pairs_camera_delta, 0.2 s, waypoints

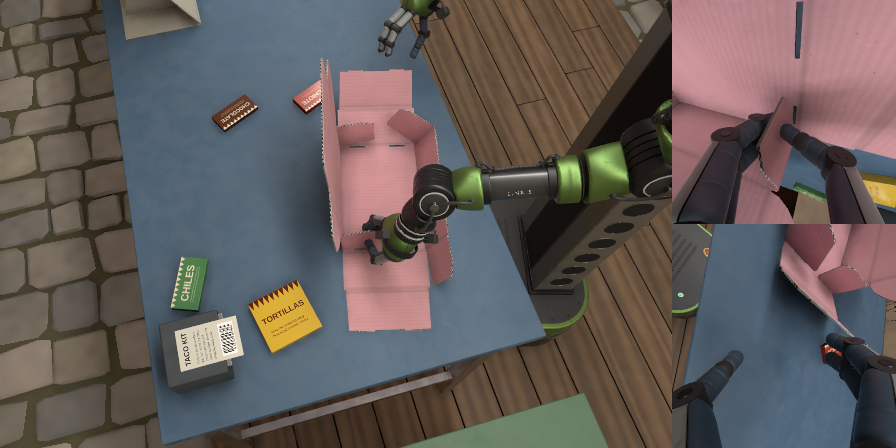R 150 -404 1318, -34 81 47, -68 12 -72, 90, tips 0 -54 145, 12 53 147, -12 53 147. L 69 35 1159, -41 9 91, -9 99 -14, 0, tips 0 4 143, 12 -11 148, -12 -9 146. Base. Camera 1105, 0 -43 -90

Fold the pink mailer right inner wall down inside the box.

R: position x=+27 y=+48 z=+21 rotation rx=-0.8 ry=+11.3 rz=+5.7 grip=+1 thumb thumb_x=+0 thumb_y=+0 thumb_z=+0 index index_x=+0 index_y=+0 index_z=+0 middle middle_x=+0 middle_y=+0 middle_z=+0 | L: position x=+1 y=+1 z=+4 rotation rx=+0.1 ry=+0.7 rz=+0.0 thumb thumb_x=+0 thumb_y=-11 thumb_z=-4 index index_x=+0 index_y=+28 index_z=-17 middle middle_x=+0 middle_y=+16 middle_z=-8 | base forward=+0 left=+0 turn_left=+0.0
